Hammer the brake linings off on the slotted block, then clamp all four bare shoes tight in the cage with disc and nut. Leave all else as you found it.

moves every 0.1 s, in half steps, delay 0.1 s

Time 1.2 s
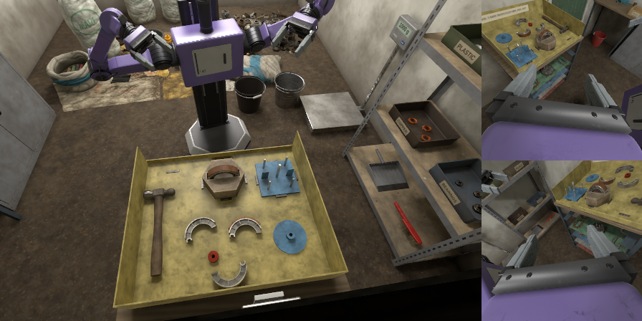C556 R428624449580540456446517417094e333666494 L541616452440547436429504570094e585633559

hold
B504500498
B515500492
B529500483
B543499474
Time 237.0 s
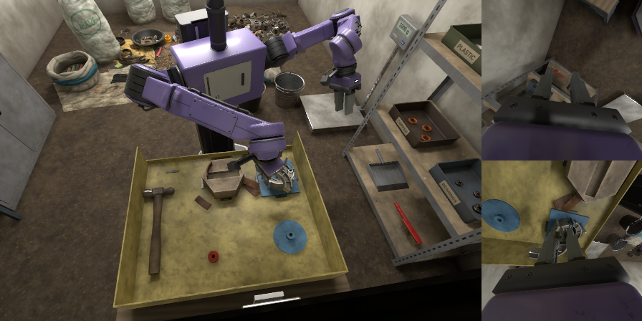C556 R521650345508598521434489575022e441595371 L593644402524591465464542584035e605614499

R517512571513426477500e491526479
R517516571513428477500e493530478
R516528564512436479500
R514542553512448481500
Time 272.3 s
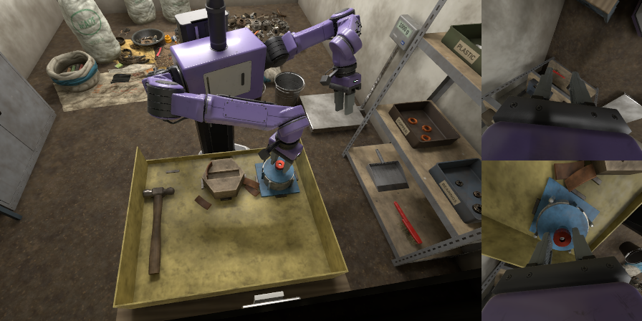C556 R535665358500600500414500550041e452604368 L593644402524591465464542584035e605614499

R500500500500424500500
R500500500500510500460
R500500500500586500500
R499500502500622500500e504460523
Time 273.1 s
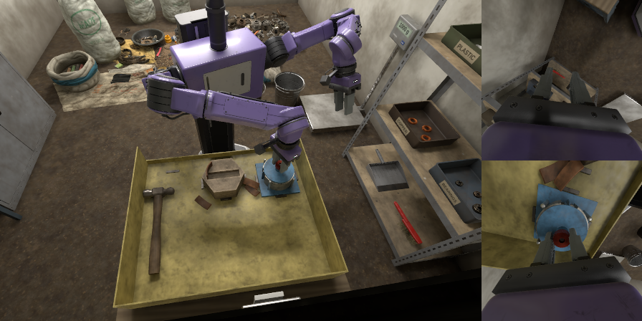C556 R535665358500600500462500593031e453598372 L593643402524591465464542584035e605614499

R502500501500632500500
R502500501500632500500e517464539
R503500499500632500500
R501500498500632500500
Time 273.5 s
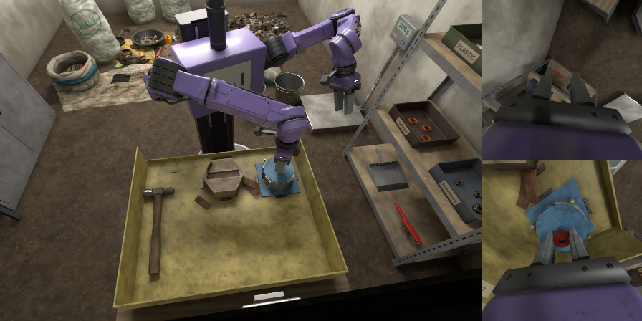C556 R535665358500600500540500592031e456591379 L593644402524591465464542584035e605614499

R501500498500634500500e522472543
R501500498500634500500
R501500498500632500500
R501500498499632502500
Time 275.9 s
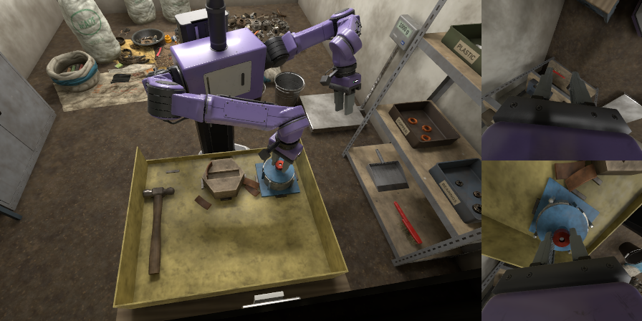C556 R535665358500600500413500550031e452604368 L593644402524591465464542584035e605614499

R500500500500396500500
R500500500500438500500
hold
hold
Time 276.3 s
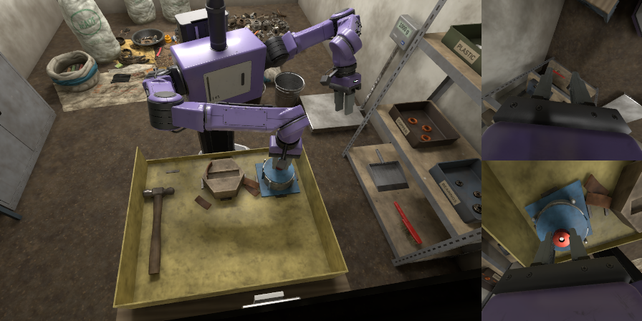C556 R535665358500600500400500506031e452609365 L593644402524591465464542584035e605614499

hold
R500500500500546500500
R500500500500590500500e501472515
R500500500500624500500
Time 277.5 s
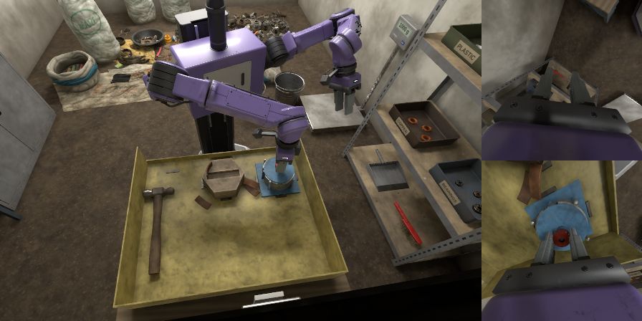C556 R535665358500600500529500596031e456592378 L593644402524591465464542584035e605614499

R500502500500632500500
R500502500500632500500
R500502500500632500500
R500502500500632500500e524480544
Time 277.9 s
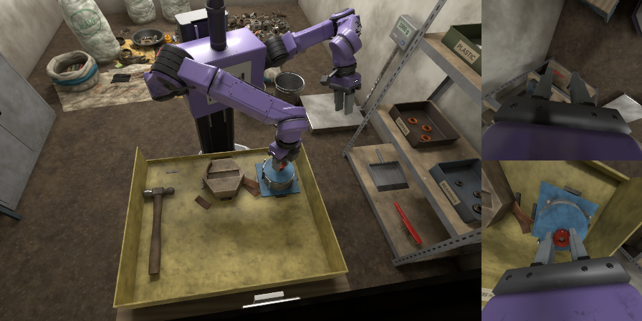C556 R535665358500600500593500536031e460587386 L593644402524591465464542584035e605614499

R500502500500632500500
R498502499500632500500
R498500499500616500500
R498500499500542500500
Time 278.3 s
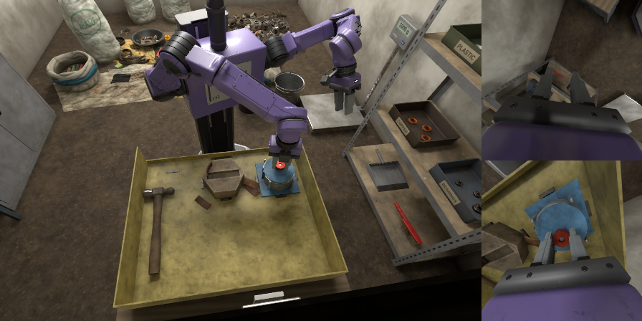C556 R535666358500600500595500469031e464584394 L593644402524591465464542584035e605614499

R498500499500458500511
R498500499500396500500e477512459
R500500500500372500500
R500500500500368500500
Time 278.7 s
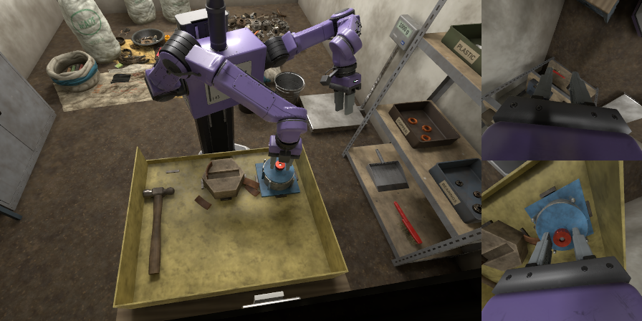C556 R535666358500600500600500509042e461586389 L593644402524591465464542584035e605614499

R500500500500368500500e476524452
R500500500500368500500
R500500500500368500500
R501500498500368500500e480534453
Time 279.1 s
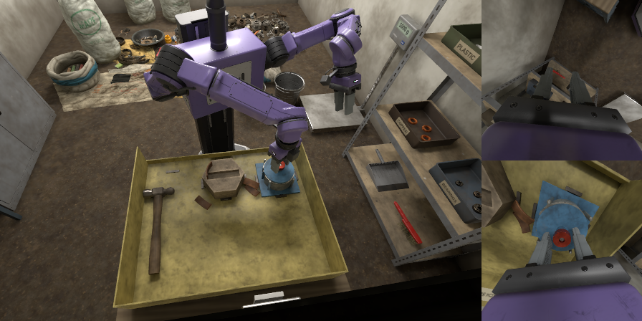C556 R535666358500600500563500578042e457590381 L593644402524591465464542584035e605614499

R500500500500368500500
R500500500500368500500
R500500500500368500500e485538462
R500500500500368500500
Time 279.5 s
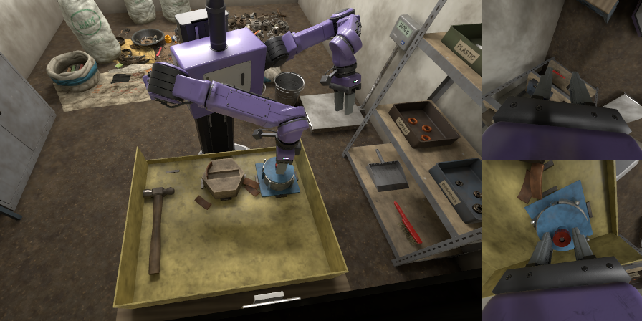C556 R535666358500600500487500599042e454596374 L593644402524591465464542584035e605614499

R500500500500368500500
R500500500500368500500e489544468
R500502500500368500500
R500500500500370500500
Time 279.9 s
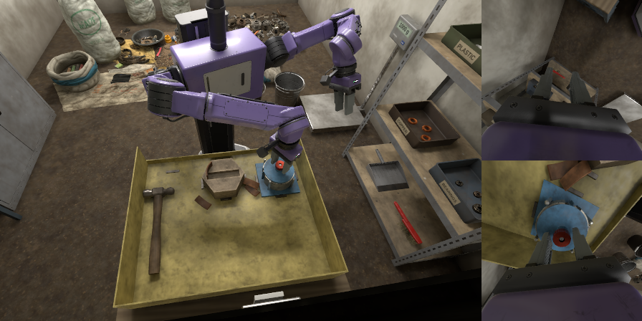C556 R536666358500600500420500560042e452603368 L593644402524591465464542584035e605614499

R500500500500384500500e493540478
R500500500500458500500
R500502500500542500460
R500500500500604500500e501466520
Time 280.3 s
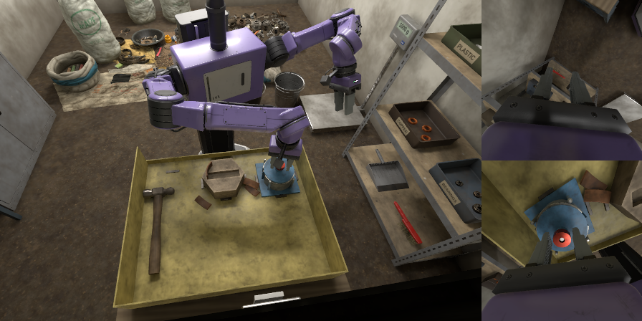C556 R536666358500600500404500528036e452607366 L593644402524591465464542584035e605614499

R499500502500628500500
R499498502500632500500
R500498500498634499500e507458531
R500498500498632499500
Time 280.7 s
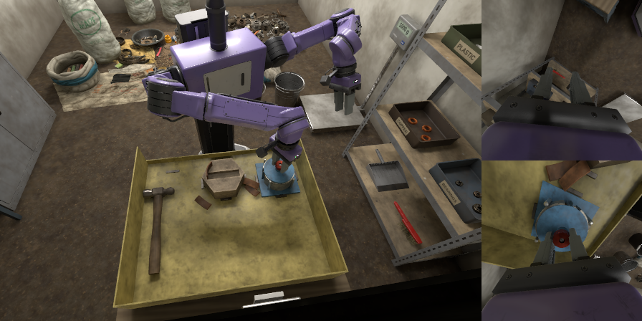C556 R535666358500600500452500588031e453599371 L593644402524591465464542584035e605614499

R500500500500632500500
R500500500500632500500
R500500500500632500500e517464539
R500500500500632500500
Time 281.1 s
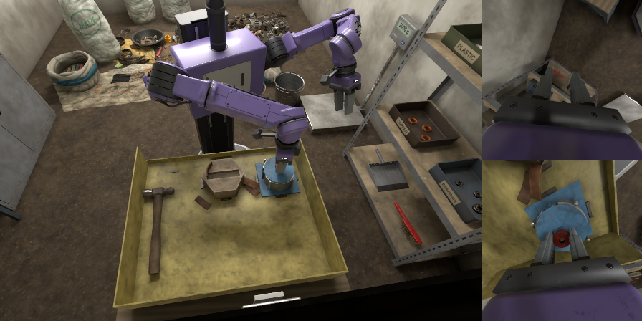C556 R535666358500600500529500596031e456593378 L593644402524591465464542584035e605614499

R501500498500632500500
R501500498499632502500e524472544
R501500498499632502500
R501500498500632500500
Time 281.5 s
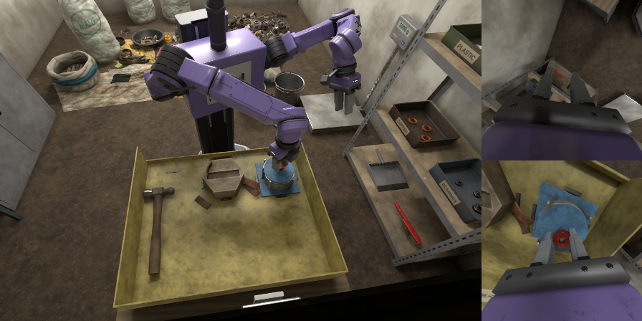C556 R535666358500600500589500546031e459588385 L593643402524591465464542584035e605614499

R499500497500632500500
R499500497499632502500e525484546
R499498497499618502500
R499498497497544501500
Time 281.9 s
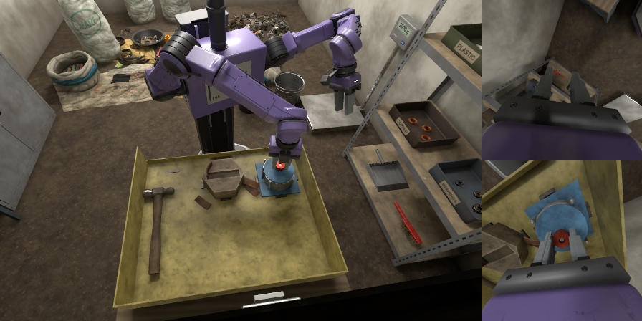C556 R536666358500600501595500470031e464584393 L593644402524591465464542584035e605614499

R499498497497458501511
R499498497497394501500e478512462
R498500499499372502500
R498502499500368500500
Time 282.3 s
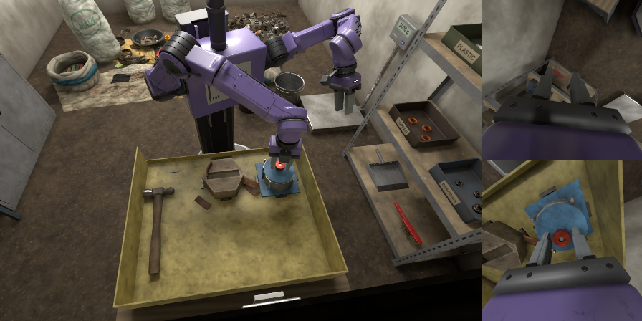C556 R535666358500600499600500509042e462586389 L593644402524591465464542584035e605614499

R500500500500368500500
R500500500500368500500e476528452
R499500502500368500500
R500500500500368500500
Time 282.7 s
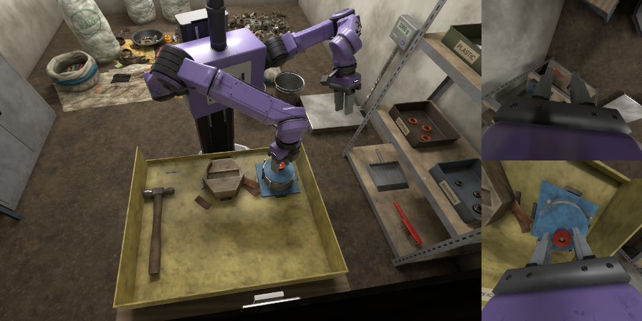C556 R535666358500600500563500578042e457590381 L593644402524591465464542584035e605614499

R500500500500368500500e483536457
R500500500500368500500
R500500500500368500500
R500500500500368500500e486540464
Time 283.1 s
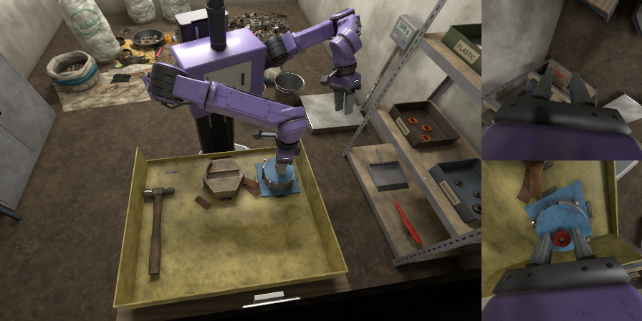C556 R535666358501600500488500599042e454596374 L593644402524591465464542584035e605614499

R500500500500368500500
R500500500500368500500
R500500500500368500460e492544471
R499500502500368500500
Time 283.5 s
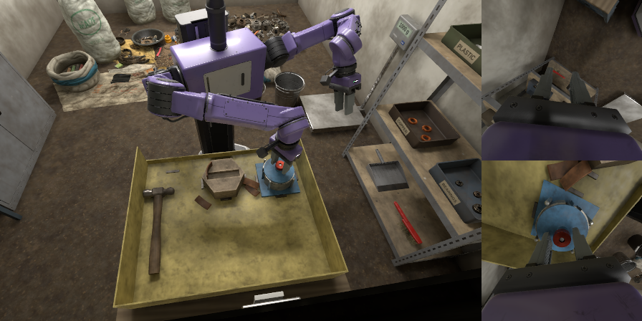C556 R535666358500600500414500552031e452603368 L593644402524591465464542584035e605614499

R500502500500376500500
R500502500500412500500e496532483
hold
hold
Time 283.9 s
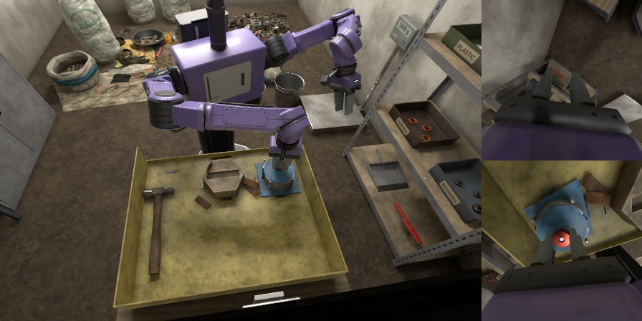C556 R536666358500600500400500507031e452609365 L593644402524591465464542584035e605614499

hold
hold
R500502500500544500500
R500502500500588500500e501470515
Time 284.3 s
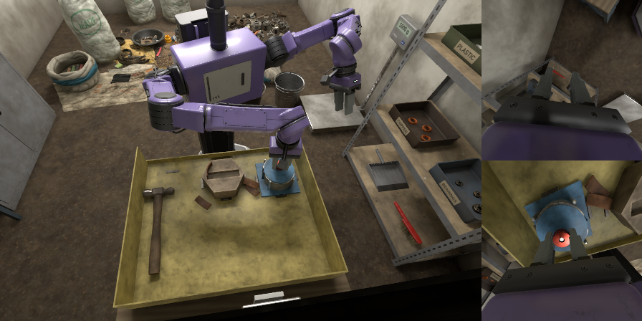C556 R536666358500600500401500511031e452609365 L593644402524591465464542584035e605614499

R500502500500624500500
R500502500500632500500e503458525
R500502500500632500500
R500502500500632500500e508460529
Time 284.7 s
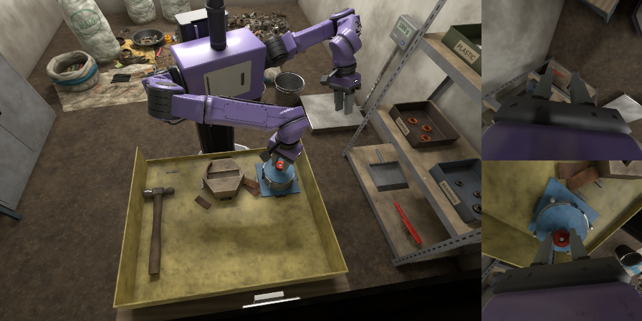C556 R535666358501600500443500582031e453601370 L593644402524591465464542584035e605614499

R500502500500632500500
R500502500500632500500
R500502500499632502500e515464538
R500502500499632502500
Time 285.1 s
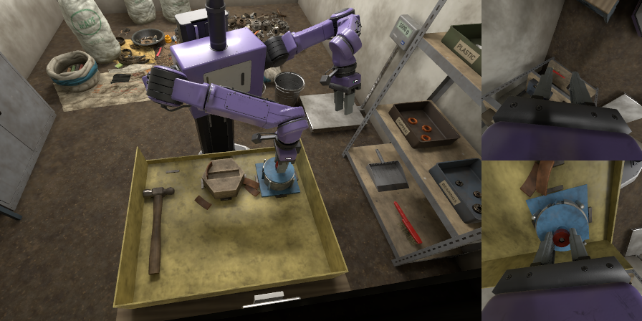C556 R535666358501600500510500600031e455594376 L593644402524591465464542584035e605614499

R500502500499632502500
R500502500499632502500e522468543
R500502500500632500500
R500502500500632500500
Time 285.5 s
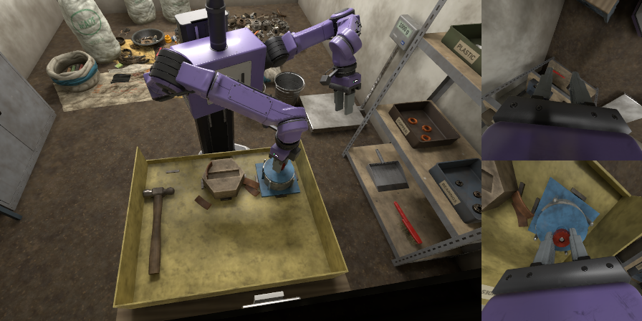C556 R535666358500600500578500562031e458589383 L593643402524591465464542584035e605614499

R498502499500632500500
R498502499499632502500e525482546
R498502499499632502500
R498502499499618502500
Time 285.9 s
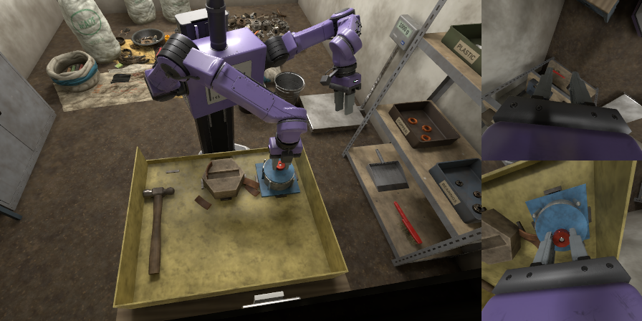C556 R536666358500600500599500487031e463585391 L593644402524591465464542584035e605614499

R498502499499544502500
R498502499499458502510
R498502499499394502500e479514460
R498502499499370502500
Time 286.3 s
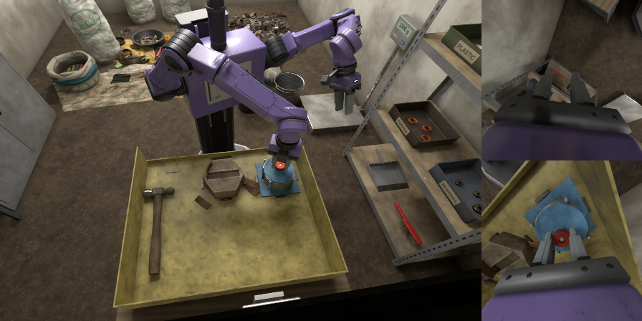C556 R535666358500600500599500489041e463585391 L593644402524591465464542584035e605614499

R501500498500366500500
R500498500500368500500
R500498500500368500500e476528452
R500498500500368500500
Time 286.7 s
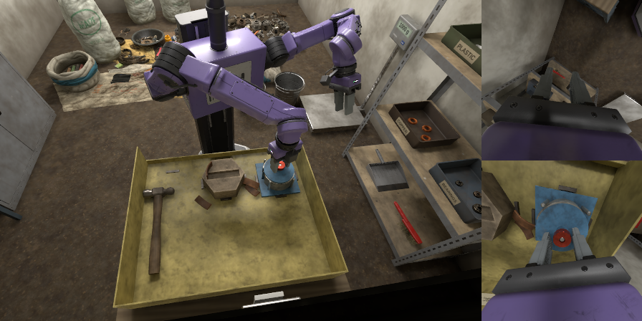C556 R535666358500600500577500564041e458589383 L593644402524591465464542584035e605614499

R500500500500368500500
R500500500500368500500e480534458
R500500500500368500500
R500500500500368500500
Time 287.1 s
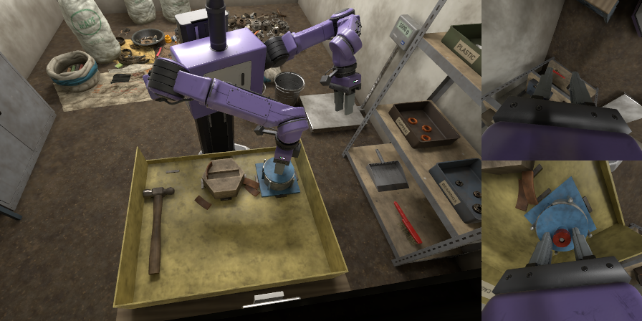C556 R535666358500600500507500600041e455595375 L593644402524591465464542584035e605614499

R500500500500368500500e487542463
R500502500500368500500
R500500500500370500500
R500500500500370500500e492544471
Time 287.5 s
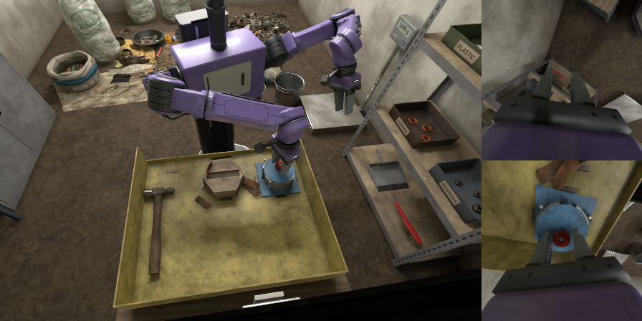C556 R535666358500600500434500575041e453602369 L593644402524591465464542584035e605614499

R500500500500368500500
R500502500500382500500
R498500499500456500500
R499500502500542500460e500488506
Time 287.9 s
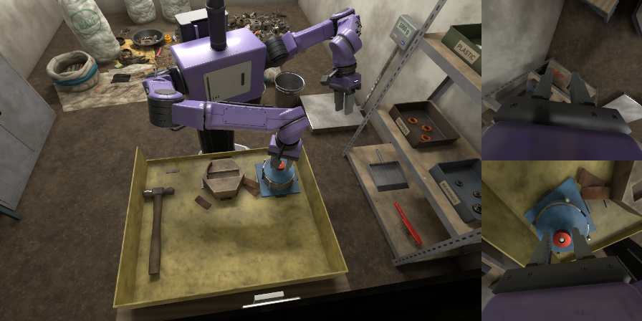C556 R535666358500600500402500518041e452608366 L593644402524591465464542584035e605614499

R499500502500606500500
R499500502500628500500
R499500502500632500500e508458529
R500500500500632500500
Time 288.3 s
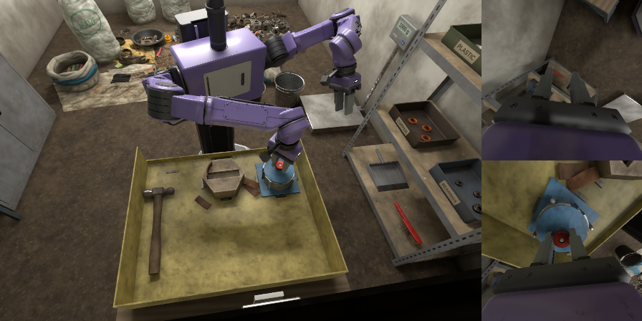C556 R535666358501600500435500576031e453601370 L593644402524591465464542584035e605614499

R500500500500632500500
R500500500500632500500e514460536
R500500500499632502500
R500500500499632502500e518466537
